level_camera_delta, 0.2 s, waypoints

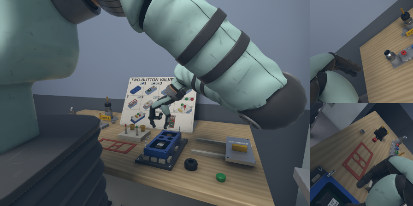R 10 201 560, 0 100 -1, -91 0 42, 18, tips 13 18 104, 13 60 105, 5 37 61. L -609 -7 749, 0 100 0, -10 0 -99, 81, tips 13 10 103, 18 -89 104, 3 -90 105. Base. Camera 321, -1 21 98, 100 3 0

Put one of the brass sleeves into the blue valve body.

R500495500500500500501t499500500i500500500m500500500 L500500501500500500500 B500500500
